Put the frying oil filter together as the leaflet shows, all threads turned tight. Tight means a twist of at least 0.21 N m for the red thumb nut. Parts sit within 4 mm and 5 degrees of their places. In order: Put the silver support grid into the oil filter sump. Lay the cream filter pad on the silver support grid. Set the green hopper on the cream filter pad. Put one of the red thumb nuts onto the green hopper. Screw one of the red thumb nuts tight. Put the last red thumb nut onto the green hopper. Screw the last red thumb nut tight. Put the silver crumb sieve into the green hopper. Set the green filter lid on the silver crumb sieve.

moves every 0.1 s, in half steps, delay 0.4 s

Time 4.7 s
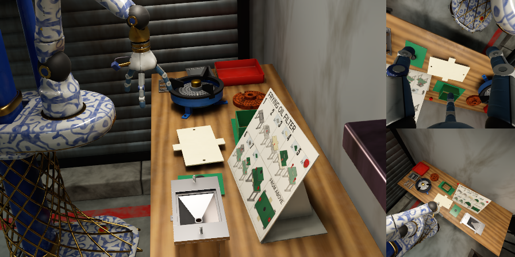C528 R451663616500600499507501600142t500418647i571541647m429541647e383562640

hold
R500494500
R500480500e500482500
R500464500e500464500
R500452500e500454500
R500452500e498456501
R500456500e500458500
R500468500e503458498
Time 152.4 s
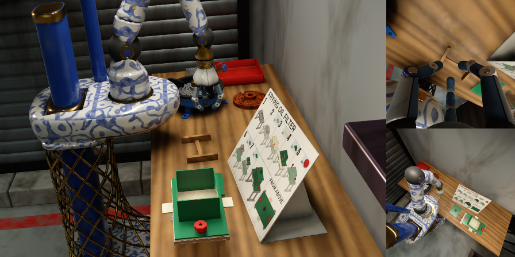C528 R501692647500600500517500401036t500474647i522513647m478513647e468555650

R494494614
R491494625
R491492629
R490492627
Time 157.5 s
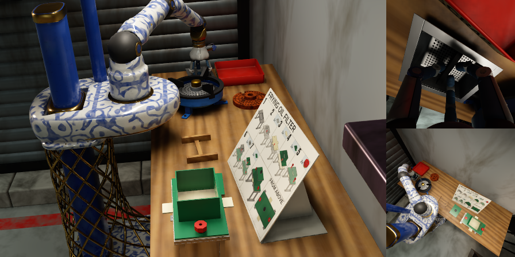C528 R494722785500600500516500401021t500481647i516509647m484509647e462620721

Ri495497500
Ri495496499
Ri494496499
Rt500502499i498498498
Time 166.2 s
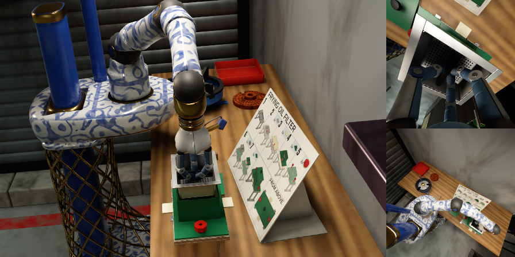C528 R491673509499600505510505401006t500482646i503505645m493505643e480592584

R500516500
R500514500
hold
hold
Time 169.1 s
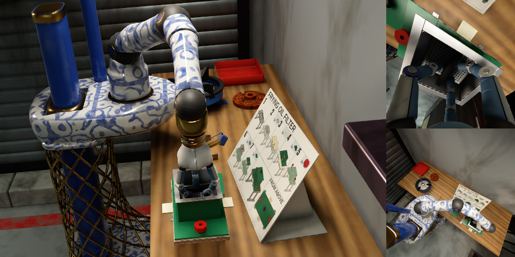C528 R491683509499600505510505401034t500474646i521513646m479513646e481595582

R466472583m501500500
R455492611498502501500
R452502618498502501500
R461510617498504501500e486434581
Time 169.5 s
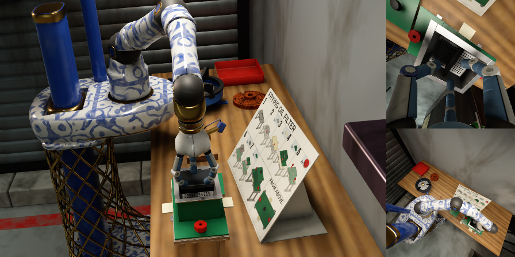C528 R489673513499600505509505401048t500469646i528516647m472516647e480587588

R472522608e490454569
R488538601501504502500
R502554592501504502500
R517568583498502501500
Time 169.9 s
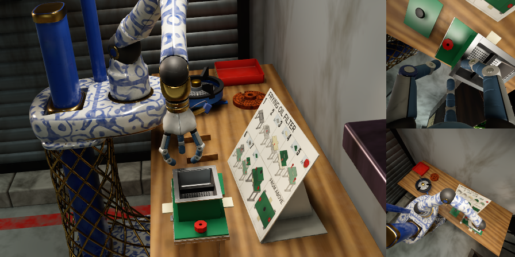C528 R481672534500600503508503400047t500469646i527516647m473516647e478573602

R534582575498502501500
R541588568500504500500
R542586561500504500500
R538574552
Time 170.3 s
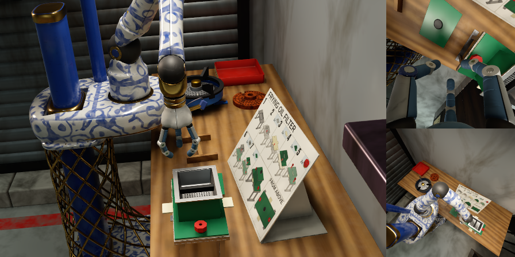C528 R480684557500600501505501400046t500469646i527516647m473516647e477565615

R532560541499502498500
R522544529
R514528520499500498500
R507514512
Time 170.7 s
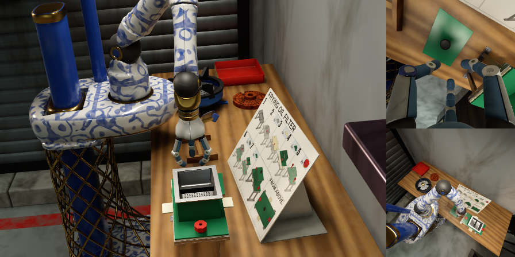C528 R488702570499600501503501400046t500469646i527516647m473516647e485571614

hold
hold
hold
hold
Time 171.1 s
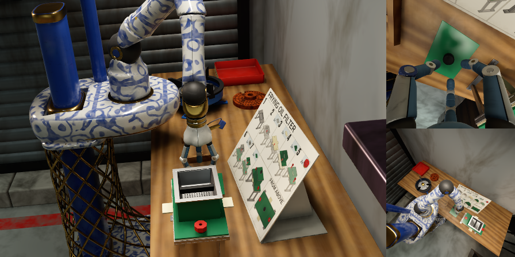C528 R492709574500600500503500400046t500469646i527516647m473516647e488574613

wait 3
R497516499
R496530500
R495538499
R494538501
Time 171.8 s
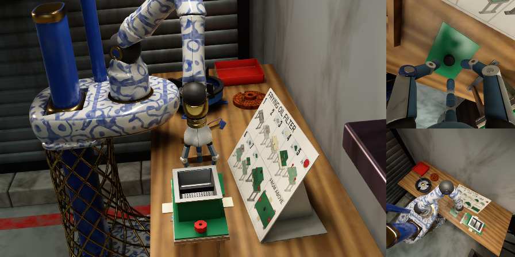C528 R492709574500600500503500400046t500469646i527516647m473516647e488574613

R497536502
R498534501
R500528500
R500520500
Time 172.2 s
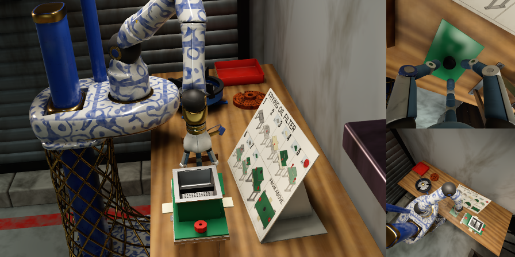C528 R491716574500600500503500400046t500469646i527516647m473516647e489579607

R502510499
hold
R500500500
Rt500502500i497498500m503498500
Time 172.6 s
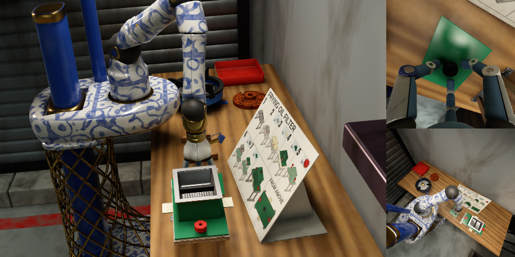C528 R491722574500600500503500400046t500469646i527516647m473516647e489583602

Rt500508500i492496500m508495500
Rt500504500i497499499m502499499
Rt500509497i489493495m512493495
Rt500502500i498498500m503499500
Rt500499501i498498501m503498501
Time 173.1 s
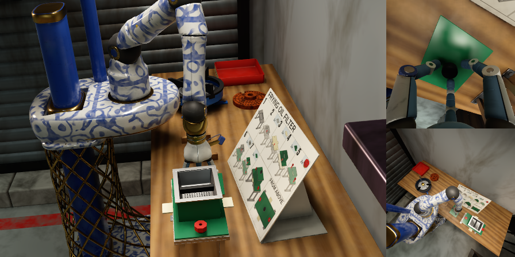C528 R491723574500600500503500400044t500470646i526515647m474515647e489583601

Rt500502500i498498500m502499500
Rt500515493i482490490m518490490
Rt500526486i470483479m529483478
Rt500525486i470483478m529483478
